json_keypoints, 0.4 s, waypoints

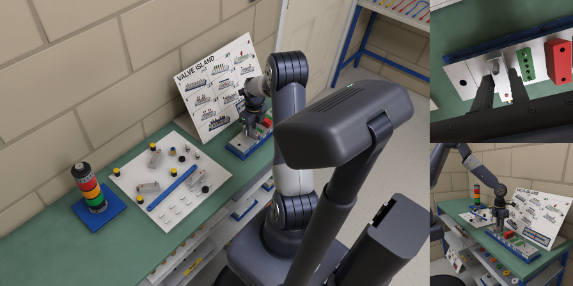R 436 -269 866, 0 -1 -100, 2 -100 1, 25. Base. Camera -132 506 1904, 46 -46 -76, -71 -71 0
{"arm": {"points": [436.9, -267.6, 986.4, 435.9, -245.9, 866.2, 436.9, -291.3, 866.6]}, "base": [0.0, 0.0, 0.000]}

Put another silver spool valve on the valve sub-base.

{"arm": {"points": [436.2, -246.9, 1051.3, 432.3, -222.1, 931.1, 439.8, -273.9, 931.6]}, "base": [0.0, -0.1, 0.000]}
